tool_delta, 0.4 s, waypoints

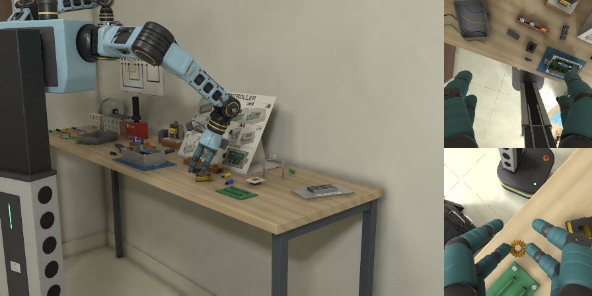R -80 389 1503, -42 91 4, 11 1 99, 35, tips 19 -26 131, 19 26 131, -19 18 130, -19 -18 130. L -476 45 2106, 0 100 0, 86 0 -50, 112, tips 19 66 131, 19 -66 131, -19 -66 131, -19 66 131. Base. Camera 461, 0 21 98, 100 1 0

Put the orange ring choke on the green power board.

R579608491516490452501t500500500i500501500m500484494r500516494 L500500500500500500500 B500500500
